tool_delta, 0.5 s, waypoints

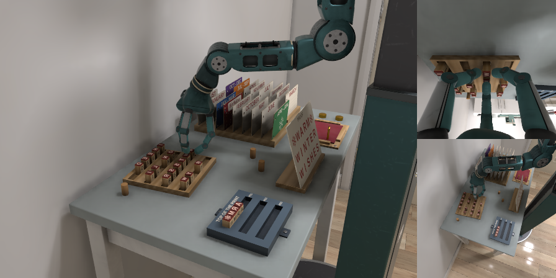R -54 430 862, -15 91 -38, 64 -20 -74, 24, tips 0 -20 153, 18 10 152, -18 10 152. Base. Camera 472, -1 43 90, 100 1 0

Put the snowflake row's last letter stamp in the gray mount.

R501499502500500500495t500504499i498499499m502499499 B500500500
